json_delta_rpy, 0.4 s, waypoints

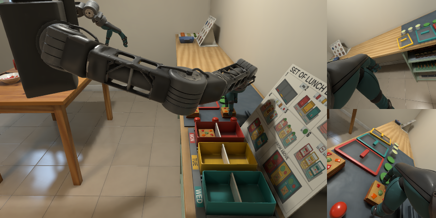R 643 -259 39, -3 -3 -100, 55 83 -4, 43, tips 15 7 124, 15 87 125, 6 44 74, -10 40 66. L 380 382 237, 0 0 -100, -100 0 0, 96, tips 15 12 123, 21 -106 124, 4 -106 125, -13 -107 122. Base. Camera -38 -912 495, 43 78 -44, 87 -49 -3

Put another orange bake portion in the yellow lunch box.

{"right": {"position": {"x": 0.0, "y": 0.0, "z": -5.0}, "rotation": {"roll": 0.0, "pitch": -0.1, "yaw": 0.0}, "grip": 0.43, "thumb": {"thumb_x": 0.1, "thumb_y": 2.3, "thumb_z": 0.0}, "index": {"index_x": 0.0, "index_y": -2.9, "index_z": 0.0}, "middle": {"middle_x": 0.0, "middle_y": 0.1, "middle_z": -0.5}, "ring": {"ring_x": 0.0, "ring_y": 0.0, "ring_z": 0.1}}}
